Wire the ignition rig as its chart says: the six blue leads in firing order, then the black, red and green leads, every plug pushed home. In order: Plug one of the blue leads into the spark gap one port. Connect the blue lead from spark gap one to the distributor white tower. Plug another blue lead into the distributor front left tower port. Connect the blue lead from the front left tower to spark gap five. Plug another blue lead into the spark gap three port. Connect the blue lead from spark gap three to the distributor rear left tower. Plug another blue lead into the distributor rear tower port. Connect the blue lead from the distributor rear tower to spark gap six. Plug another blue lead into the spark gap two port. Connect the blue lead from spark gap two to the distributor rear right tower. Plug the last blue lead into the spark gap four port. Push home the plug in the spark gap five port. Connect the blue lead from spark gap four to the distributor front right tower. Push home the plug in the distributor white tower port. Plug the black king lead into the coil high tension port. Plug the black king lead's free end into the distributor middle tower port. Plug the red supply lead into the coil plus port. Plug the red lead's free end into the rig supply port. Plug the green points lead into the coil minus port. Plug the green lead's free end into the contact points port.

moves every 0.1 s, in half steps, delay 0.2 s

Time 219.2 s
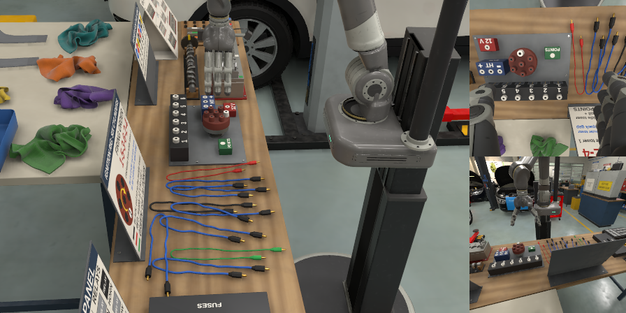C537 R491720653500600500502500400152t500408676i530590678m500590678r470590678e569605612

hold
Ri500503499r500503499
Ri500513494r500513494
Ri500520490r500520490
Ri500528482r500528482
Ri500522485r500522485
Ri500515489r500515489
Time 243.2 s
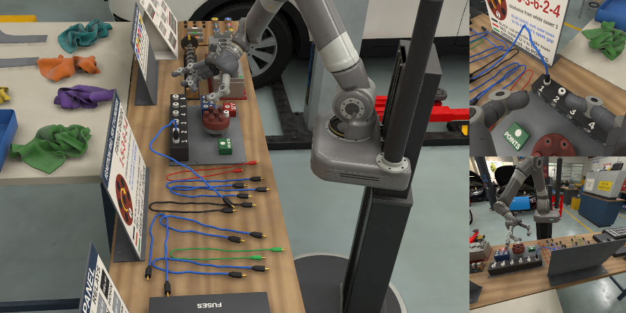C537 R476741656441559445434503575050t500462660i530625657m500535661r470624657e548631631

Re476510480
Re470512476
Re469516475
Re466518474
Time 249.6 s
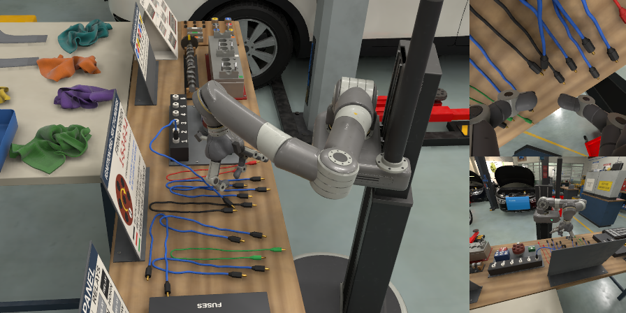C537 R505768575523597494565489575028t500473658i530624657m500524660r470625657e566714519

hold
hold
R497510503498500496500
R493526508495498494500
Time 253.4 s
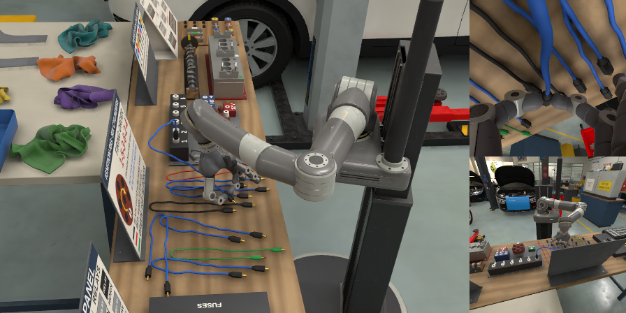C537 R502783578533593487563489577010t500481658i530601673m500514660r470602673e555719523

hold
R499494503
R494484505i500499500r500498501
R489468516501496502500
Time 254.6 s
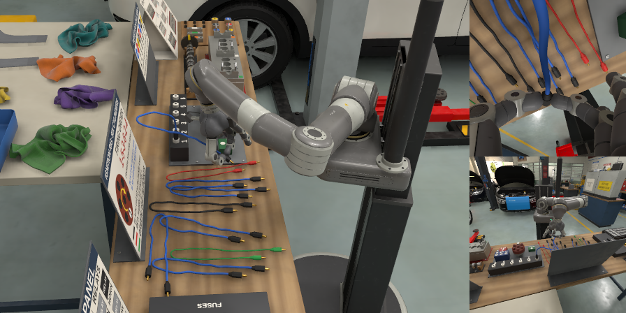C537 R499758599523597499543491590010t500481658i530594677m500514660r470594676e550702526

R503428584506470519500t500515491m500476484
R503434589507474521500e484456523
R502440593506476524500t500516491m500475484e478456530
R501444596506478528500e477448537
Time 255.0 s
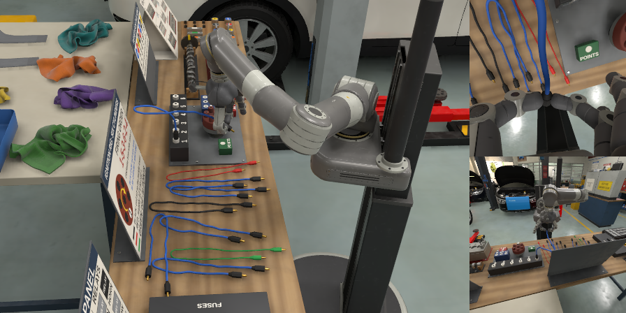C537 R499743618508599506523492597009t500481658i530594677m500514660r470594676e547689531

R502446598504480529500e477438546
R504446597502480530500e477428556
R502446598501480530500
R501450596501482530500
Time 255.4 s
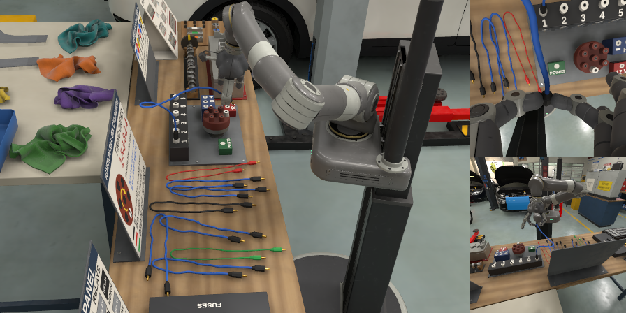C537 R499730639487599508508493599009t500482658i530594677m500514660r470594676e542676540

R501454596501482530500
R503472584499482531500
R502500567497482532500
R502530549497484532500
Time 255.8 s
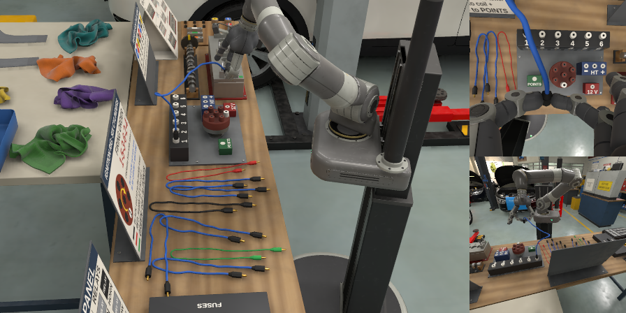C537 R499720660464593503494495600009t500482658i530594677m500514660r470594676e539656557

R502554534496486530500e505450585
R502564523495488528500e506454592
R502560519494490527500e510456596
R503554516495490524500e521456607
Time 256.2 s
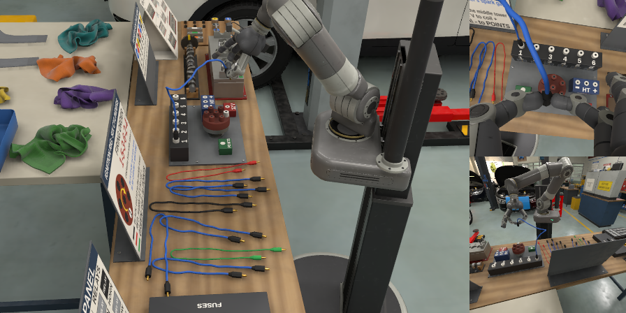C537 R499728670444583493482496598009t500482658i530594677m500514660r470594676e541641578

R502548514496490521500e515472601
R501542513495492518500e487498585
R500542509494494516500e466516575
R500546509494494516500e459526575
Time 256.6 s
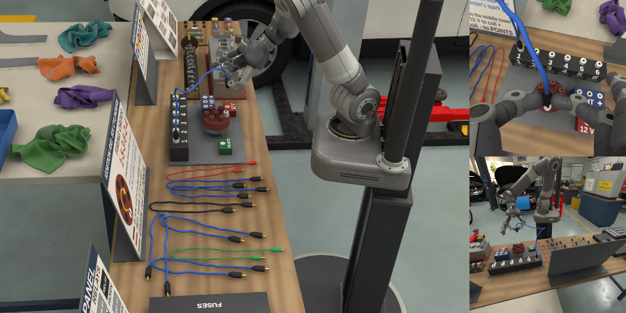C537 R499739673432572485475497597009t500482658i530594677m500514660r470594676e544632601

R501552513496494515500e460532582
R503556512497496512500e466532581
R501550506497498508500e479524562
R500540500e486518537
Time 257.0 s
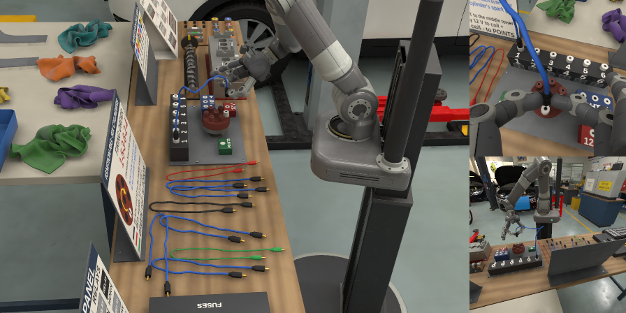C537 R499749675425563479470497595009t500482658i530594677m500514660r470594676e536637618

R501524497
R502512499
Rt500513493i500498500m500480488r500498501
R500500500t500509495i500496501m500485491r500496502
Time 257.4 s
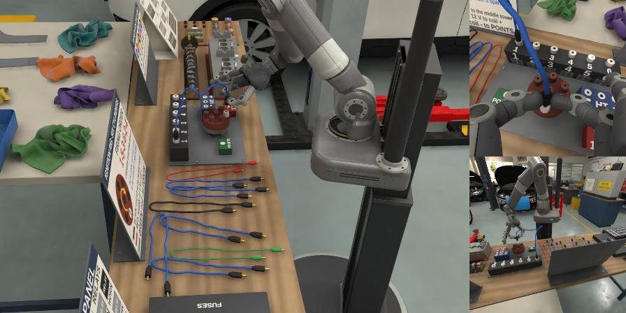C537 R499757675424561477470497595009t500482658i530594677m500514660r470594676e532642628

Rt500508496i500498501m500487493r500497501
Ri500501500r500499500
Rr500502499
R500506500495500504500
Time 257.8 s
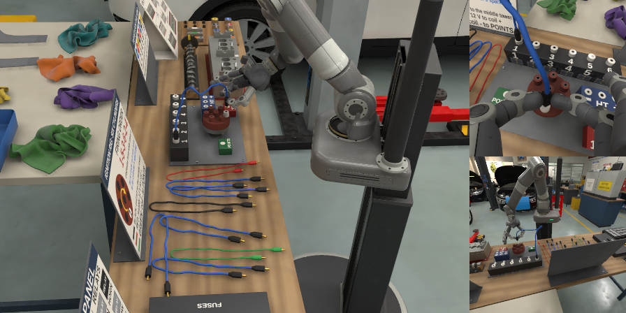C537 R499757675424561478470497595009t500481659i530592677m500514660r470591678e531642628

R498512501490500507500
R498512501492500506500t500509495i500502499m500486492r500502499
R500510500t500508496m500487493
R501508497
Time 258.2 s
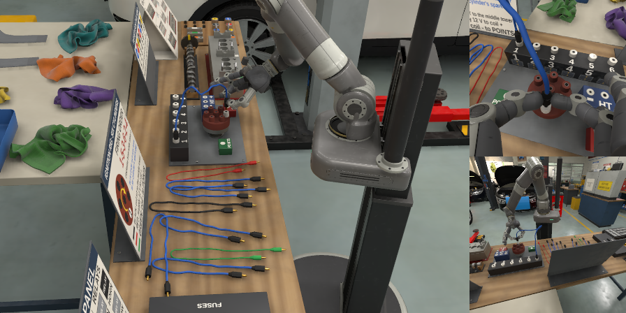C537 R499759676422557475470501595009t500481659i530593677m500514660r470593677e530644632

R500510500
R501510502
R501510502
hold
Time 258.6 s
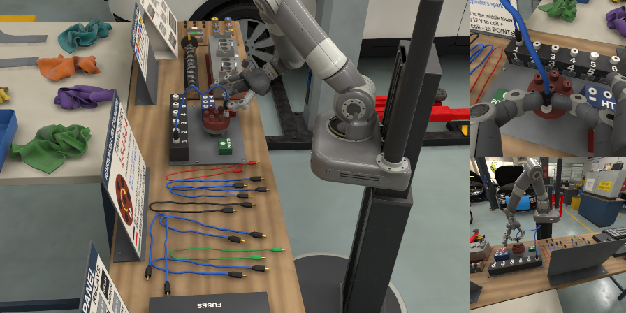C537 R499761675422557475470501595009t500481659i530594676m500514660r470595676e529645634

Rt500509495m500485491
Rt500511494m500483489
Rt500513493m500480487
Rt500515491m500477484
R500508500t500516490m500475482
R500514500
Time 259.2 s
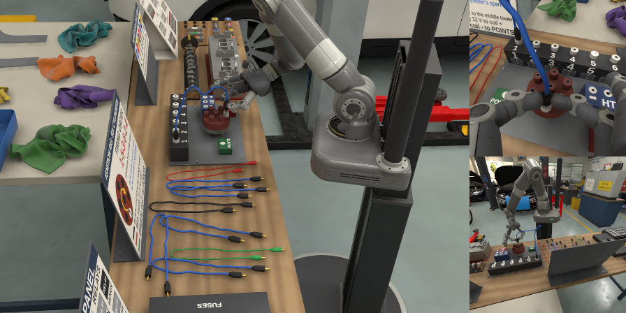C537 R499762676421557475470501595009t500482659i530595676m500514660r470595676e529646635

R500516500
R502518499m500475483
R502520499
R500522500
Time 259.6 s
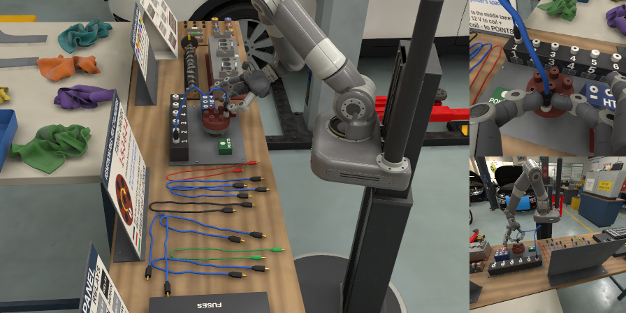C537 R499763676421556475470501595009t500482658i530595676m500514660r470595676e528647636

R502518499
hold
R502514499
R503510501
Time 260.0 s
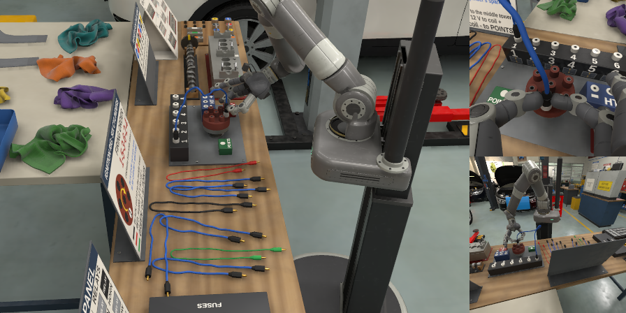C537 R499764675421556475470501595009t500482658i530595676m500514660r470595676e527648637

R503506501
R503504501
R502502499
hold
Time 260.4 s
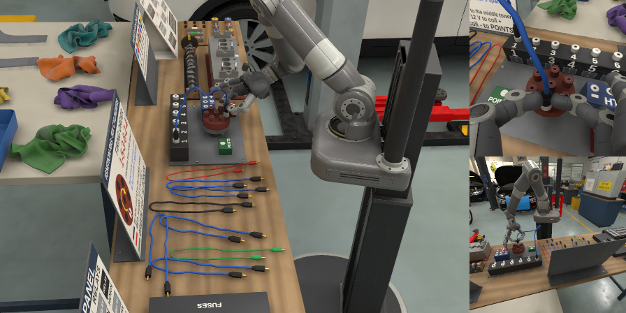C537 R499764676421557475470501595009t500482658i530595676m500514660r470595676e528648637

hold
Rt500509495m500485492
Rt500501500m500498500
Rt500499500m500501500
Rt500497500m500503500
R500502500t500496500m500504500
Rt500492500i500507497m500508500r500507497
Rt500486499i500517491m500515499r500518490
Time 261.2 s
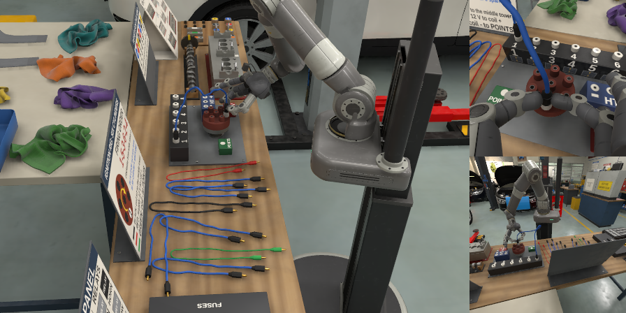C537 R499764675422557475470501595011t500480659i530595676m500515661r470595676e528648637

Rt500484501i500520489m500517501r500520489
Rt500488501i500516490r500518488
Ri500513491r500514490
Rr500510492
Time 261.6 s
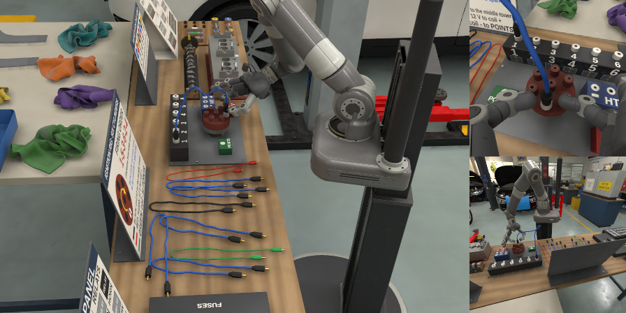C537 R499764676422557475470501595036t500469658i530609669m500528660r470609669e528648637

hold
R500498500i500506495m500501500
R503494501r500501499
R508484503
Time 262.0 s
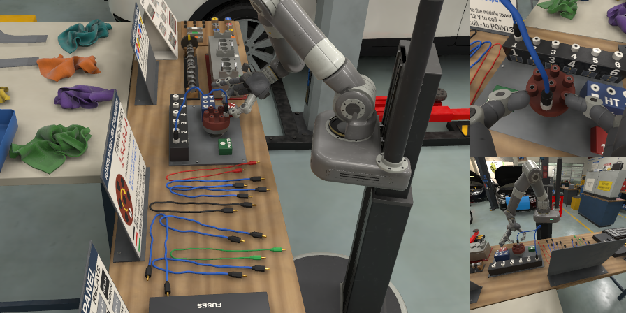C537 R499764675422557475470501595049t500462659i530620661m500535661r470624658e528648637

R515472504i500501499e516482493
R525462506r500502498e525474493
R535454510r500502498e540466495
R546448514e550462499
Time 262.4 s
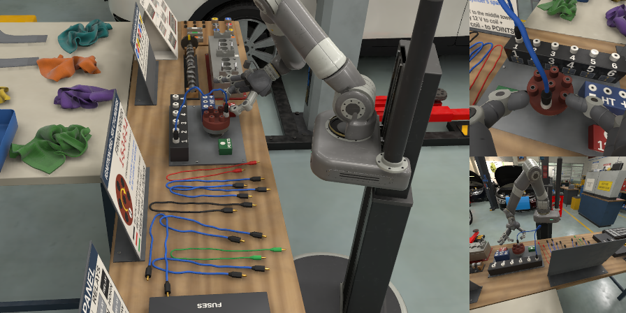C537 R501761676422557475470501595050t500462660i530624657m500535661r470623659e530645636

R556442517e556458499
R562440521r500503497
R564442522
R557450520
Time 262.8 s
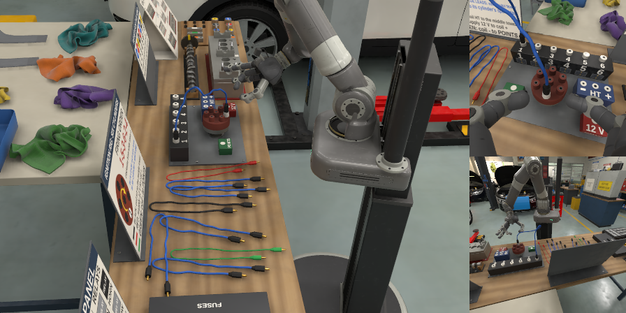C537 R510750679421557475470501595050t500462660i530625657m500535661r470623659e540637635

R541466514
R523480507
R508492503
hold
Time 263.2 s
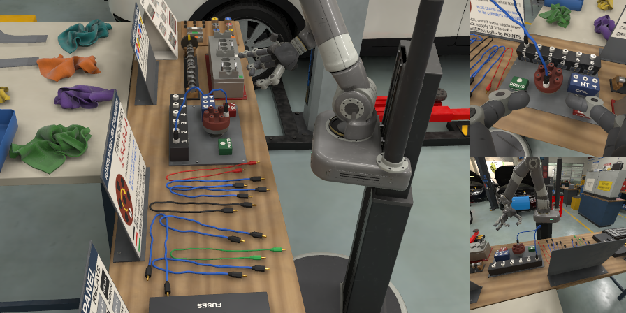C537 R523739683421557475470501595050t500462660i530625657m500535661r470623659e552630635

R500500500
hold
R497494497t500508498m500492498r500502498
R491486489502500495500t500502499m500498499
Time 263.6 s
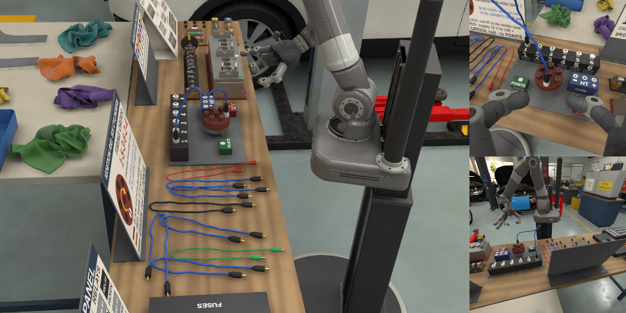C537 R524738684422557475470501595050t500462660i530625657m500535661r470623659e554629635

R486478484504500489500t500506498i500496503m500490497r500499500
R486476482504500489500t500503499i500500499m500497500r500503497
R485480485503500492500t500507499i500501499m500495500e532480455
R485482487503500492500t500503499m500498500
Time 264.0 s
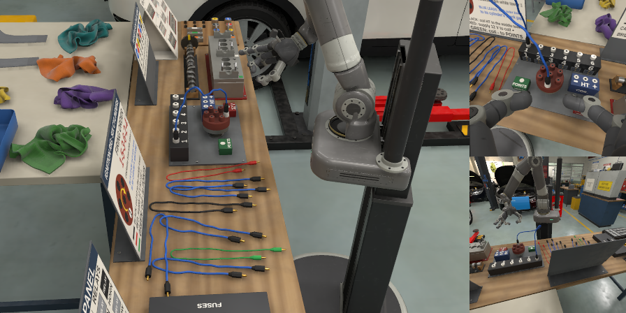C537 R522735682424560475470501595042t500466659i530624658m500531660r470621660e556627628

R487480486503500492500t500508497i500498503m500489495r500502498
R486478484503498492500t500501500i500500501m500499500r500504496
R485478485503498492500t500504499i500496504m500492498r500502498e526490460
R485480485504500489500t500497501i500501499m500502502r500505495e514496452
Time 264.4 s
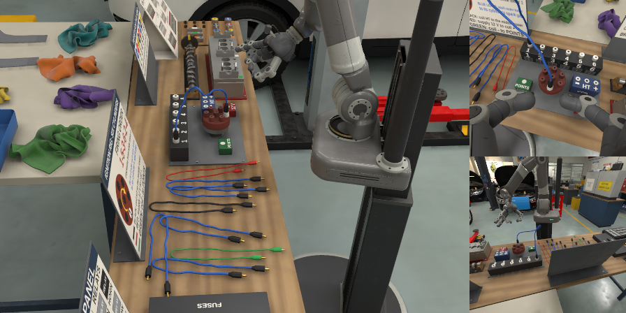C537 R519731678428565477470500595030t500471657i530625657m500525659r470621661e563623618

R486476482504500489500t500502499i500499501m500495498r500503497e485506441
R482474480504500489500t500500501i500502498m500504502r500505496e465516437
R480474480504500489500
R483474481504500489500r500508493
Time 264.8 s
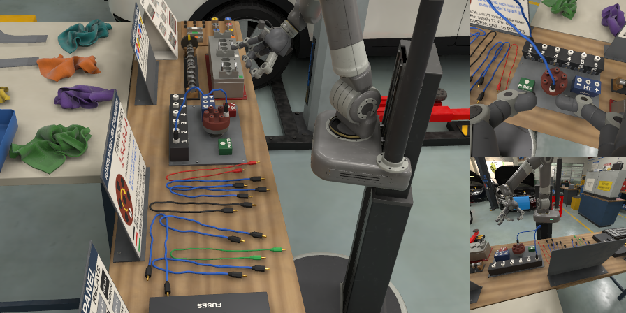C537 R516726675433571479470500595025t500473657i530623658m500521658r470619662e564622607

R479470479503498488500i500503497r500505496
R468456468505498482500
R456440456508500474500
R449428444511500471500
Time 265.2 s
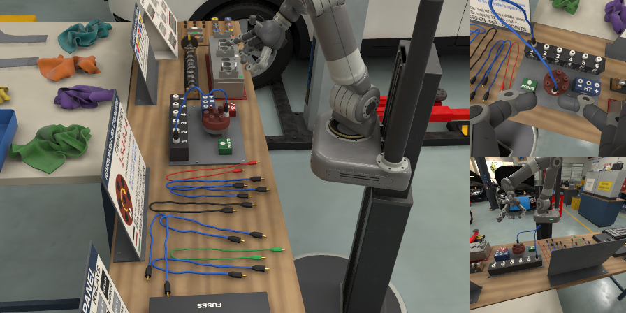C537 R512720671440578482470499595027t500473658i530622660m500524660r470624657e555628592

R448426442510500469500
R456432441508500470500
R465440437509504472500
R485458423506510475500
